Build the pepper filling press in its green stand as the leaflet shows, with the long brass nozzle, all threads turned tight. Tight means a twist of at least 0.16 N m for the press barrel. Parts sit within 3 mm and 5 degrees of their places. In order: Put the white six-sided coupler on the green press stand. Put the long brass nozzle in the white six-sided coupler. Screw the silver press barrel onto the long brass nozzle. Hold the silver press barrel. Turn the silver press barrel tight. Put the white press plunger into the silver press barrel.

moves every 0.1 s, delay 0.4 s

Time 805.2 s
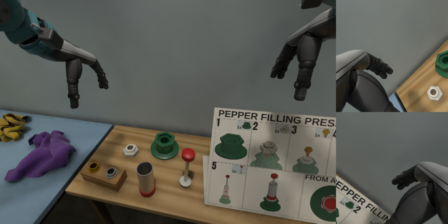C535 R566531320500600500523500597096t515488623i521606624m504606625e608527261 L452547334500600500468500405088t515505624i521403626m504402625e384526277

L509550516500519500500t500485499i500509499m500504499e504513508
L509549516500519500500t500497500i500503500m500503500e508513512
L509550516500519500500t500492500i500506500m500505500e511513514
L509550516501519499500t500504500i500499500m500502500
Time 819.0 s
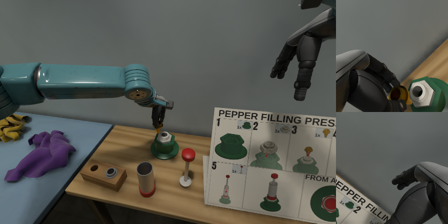C535 R566531320500600500523500597096t515488623i521606624m504606625e608527261 L496585355500600500476500403023t515473624i522436626m504434624e422528304

hold
L499501500
L499504500502500500500
L499509500503500500500
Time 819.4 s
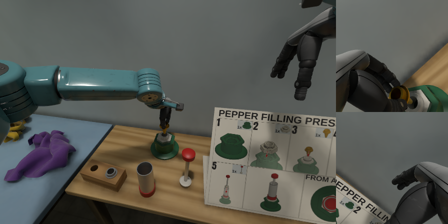C535 R566531320500600500523500597096t515488623i521606624m504606625e608527261 L499588357500600501477500403023t516473624i522436626m504434624e426530305

L500513500503500500500
L500516500
L500516500
L500515500
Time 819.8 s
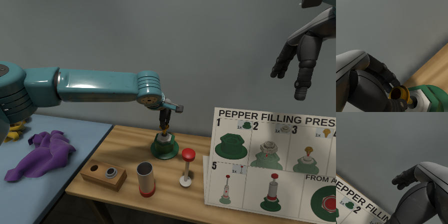C535 R566531320500600500523500597096t515488623i521606624m504606625e608527261 L499590357500600503477503403023t516473624i522436626m504434624e425531305

L500513500
L500510500t501488497i499510497m500501500
L500506500
hold
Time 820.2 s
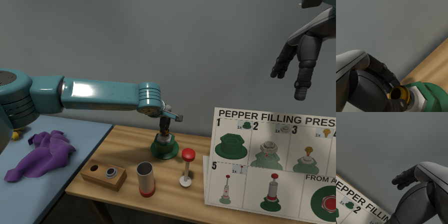C535 R566531320500600500523500597096t515488623i521606624m504606625e608527261 L499596357500600504477504403023t516473624i522436626m504434624e425535306

hold
Lt501491498i499508498
L500500500500501501500t500497499i500503499m500501500
Lt500501500i500499500m500499500
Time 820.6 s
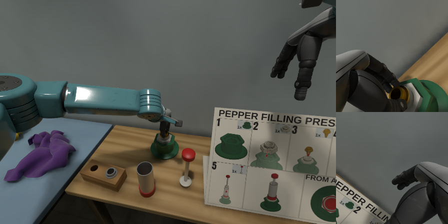C535 R566531320500600500523500597096t515488623i521606624m504606625e608527261 L499599357500600504477504403023t516473624i521436626m504434625e425536306

L500500500500501500500t500501500i500499500m500498500
Lt500502500i500498500m500497500
L500498500500501500500t500502500i500498500m500497500
L499489498499501500500t500506500i500493500m500494500e497491498
L498480494499498500500t500510500i500488499m500489500e497485497
L494478482499492500500t500514500i500485499m500485500
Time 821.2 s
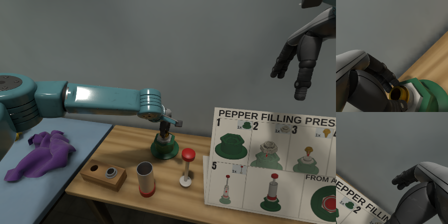C535 R566531320500600500523500597096t515488623i521606624m504606625e608527261 L499599357499600504476504403026t516475624i521434626m504433625e425536306

L491482470499486500500t500512500i500488499
L489486464499483500500i500493500
L489489462499482500500e497488497
L489490462499482500500e502488498
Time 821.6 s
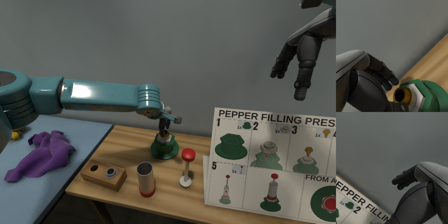C535 R566531320500600500523500597096t515488623i521606624m504606625e608527261 L498594355499600504478503403043t515482624i522424626m504424625e424532305

L489490462499482500500e502488498
L489490462499482500500
L489490462499482500500
L489494462498482500500e510488499
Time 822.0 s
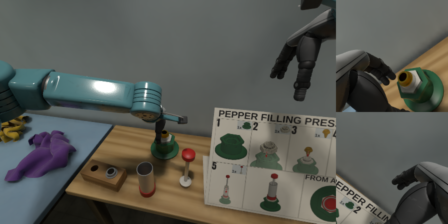C535 R566531320500600500523500597096t515488623i521606624m504606625e608527261 L493588339499600502502502400062t515492624i522415625m504415625e422527304

Re500499500 L490497464499483500500e512482498
L492506471499486500500e511487499
L494513481499491500500e510494500
L497510491499495500500
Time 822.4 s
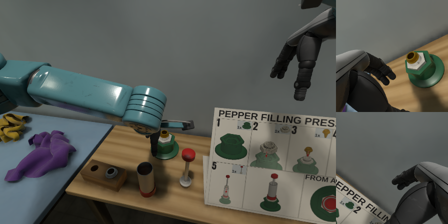C535 R566531320500600500523500597096t515488623i521606624m504606625e608527261 L489584323500600502528502404062t515492624i522415625m504415625e424522303

hold
L500501499
hold
L500503500
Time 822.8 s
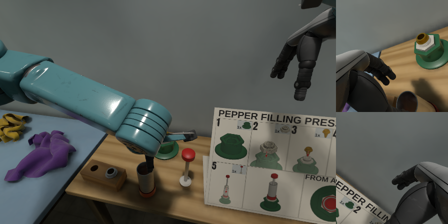C535 R566531320500600500523500597096t515488623i521606624m504606625e608526261 L485586312501600501544501410062t515492624i522415625m504415625e428518303

L500513500
L500523500
L500526500
L500522500
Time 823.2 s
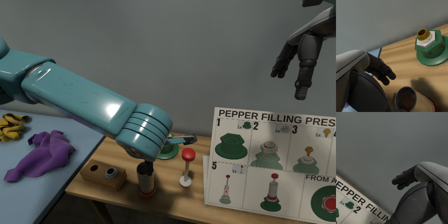C535 R566531320500600500523500597096t515488623i521606624m504606625e608526261 L485586312500600501545500411062t515492624i522415625m504415625e428519303

L500513500
hold
hold
hold
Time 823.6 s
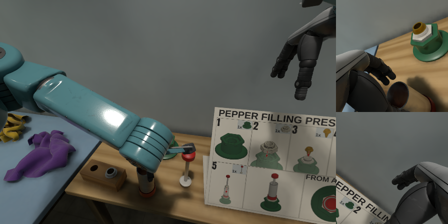C535 R566531320500600500523500597096t515488623i521606624m504606625e608526261 L485596312500600500545500411062t515492624i522415625m504415625e430525305

Lt500493500i500505500m500505501
hold
Li500505500m500505500
Lt500496500i500505500m500505500
Lt500496500i500505500m500505500
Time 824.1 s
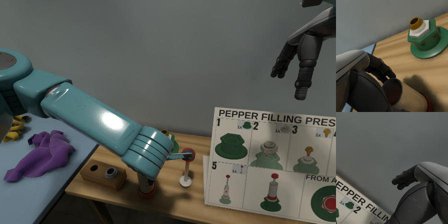C535 R566531320500600500523500597096t515488623i521606624m504606625e608526261 L485598312500600500545500411056t516489624i522417625m504417625e430525305

Li500505500m500505500
Lt499496500i500505500m500505500
Lt499500500i500501500m500501500
Lt500490498i499505499m500502499
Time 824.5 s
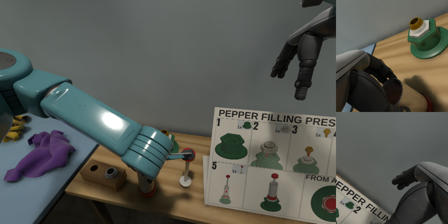C535 R566531320500600500523500597096t515488623i521606624m504606625e608526261 L485598312500600500545500411046t516484624i521423625m504423625e430525305

Lt501481496i499510498m500505498
Lt502476495i499514497m500508498
hold
L501494501t502477495i500516497m501510498
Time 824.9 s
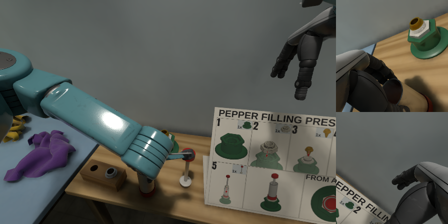C535 R566531320500600500523500597096t515488623i521606624m504606625e608526261 L485598312500600500545500411043t515483624i521425625m504425626e430525305

L502485505500498500500
L504476514500495500500e501486496
L508469526500492500500t501483497i499511498m500507498e505482496
L510467534500489500500t502481496i499512497m500508498
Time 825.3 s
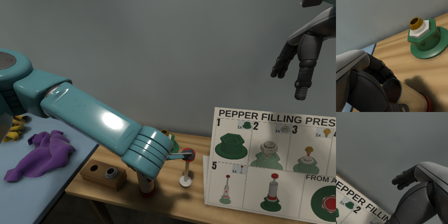C535 R566531320500600500523500597096t515488623i521606624m504606625e608526261 L485597312500600500545500411040t515481624i521426625m504425625e430525305

L511468538500487500500t502478495i499514497
L511469539500487500500t502476494i499515496m500509497e519481495
L512468539500487500500e526479494
L512468539501487500500e527487496
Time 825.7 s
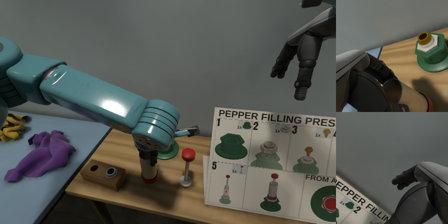C535 R566531320500600500523500597096t515488623i521606624m504606625e608526261 L488585322500600500555500417041t515482624i522426625m504426626e432519304

L512469540501487500500i499515497
L512477541501487500500
L512489542501486500500
L509503534501489500500
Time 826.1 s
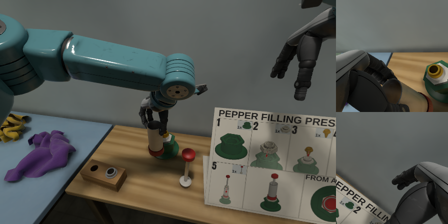C535 R566531320500600500523500597096t515488623i521606624m504606625e608526261 L493572339500600500571500429040t515481624i521426625m504426625e442513302

L505517518501494500500
L501519507
L500511502
hold
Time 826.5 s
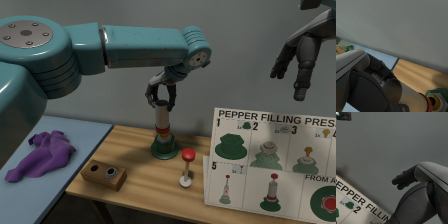C535 R566531320500600500523500597096t515488623i521606624m504606625e608527261 L498567356500600499583499445040t515481624i521426625m503426625e458517302

hold
hold
L500504500
L500509500501500501500
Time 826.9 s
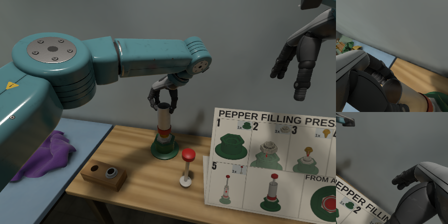C535 R566531320500600500523500597096t515488623i521606624m504606625e608527261 L499571357500600500584500445040t515481624i521426625m503426625e459520303

L500511500
L500510500
L500508501e502500500
L500506500e501500500
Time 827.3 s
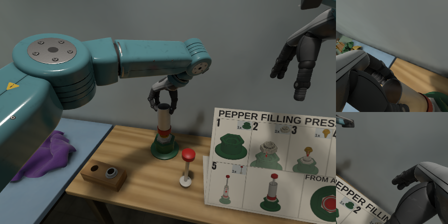C535 R566531320500600500523500597096t515488623i521606624m504606625e608527261 L499573357500600501584501445040t515481624i521426625m503426625e459521303

L500504500
L500504500
hold
hold
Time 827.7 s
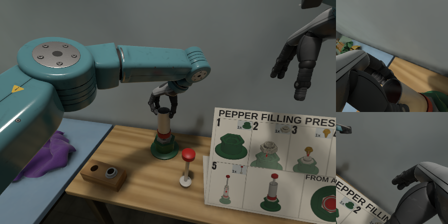C535 R566531320500600500523500597096t515488623i521606624m504606625e608526261 L499577357499600501584501445040t515481624i521426625m503426625e459522303

hold
L500501500500520500500t502475494
L501501500500541500500t502474493i500517496m501510497
L500501499500549500500e450488501
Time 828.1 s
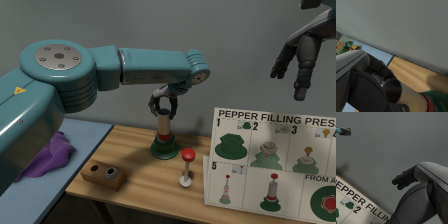C535 R566531320500600500523500597096t515488623i521606624m504606625e608527261 L499578358499600501584501445040t515481624i521426625m503426625e459523303

L500501499500550500500
L500501499499550500500
L500501499499550500500e455506498
L500501499500550499500
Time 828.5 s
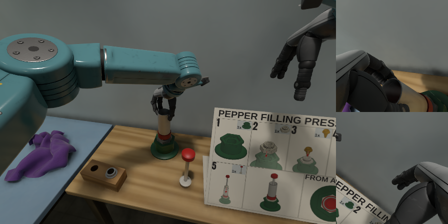C535 R566531320500600500523500597096t515488623i521606624m504606625e608527261 L499578358500600501549501413040t516481624i522426625m504426625e446519304

L500501499500550499500e465513496
L499501499500547500500
L499501500500544500500
L500501500499543500500
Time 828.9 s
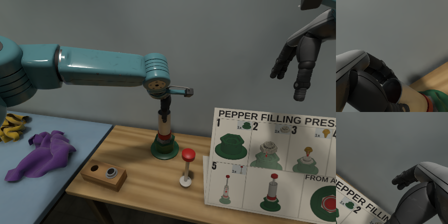C535 R566531320500600500523500597096t515488623i521606624m504606625e608527261 L499578357500600501477501403040t516481624i522426625m504426625e426521303

L500501500500544500500
L499501500500545500500e511530508
L499501500500547500500
L499501500500547500500
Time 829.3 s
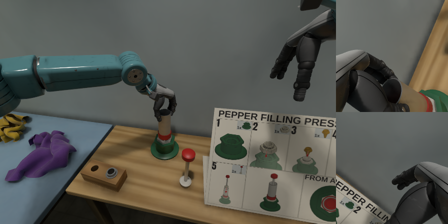C535 R566532320500600500523500597096t515488623i521606624m504606625e608527261 L499579357500600500422500438040t516481624i522426625m504426625e419529303

L500501500500542500500
L500501500500538501500
L500501500501527501500
L500501499501513501500
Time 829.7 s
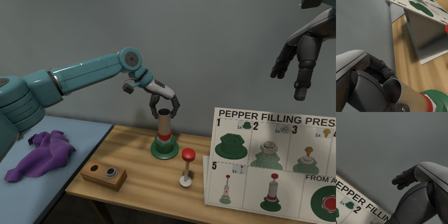C535 R566531320500600500523500597096t515488623i521606624m504606625e608526261 L499578356501600500400501509040t516481624i522426625m504426625e428539307

hold
L500501500500500501500
hold
Lt501475494i498516496m500509498
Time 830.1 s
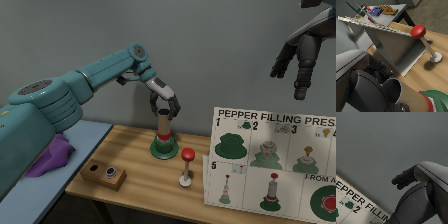C535 R566531320500600500523500597096t515488623i521606624m504606625e608526261 L498578356501600500408501539040t516481624i522426625m504426625e444539308

Lt500488498i499508499m500504499
L500501500500499501500t501500500i501500500m501500500
Lt500501500i501499500m500499500
L500501500500498501500t500501500i500498500m500498500
Lt500501500i500498500m500497500
L500500501501498500500t500502500i500497500m500497500
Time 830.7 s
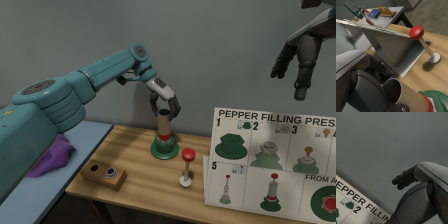C535 R566531320500600500523500597096t515488623i521606624m504606625e608526261 L499578356501600499408501539041t516482624i521426625m504426625e444539308

L500500501501489500500t500507500i500493500m500494500e480498500
L500500501500474501500i499494500
L500499500500464500500t500503500
L500499499500458499500
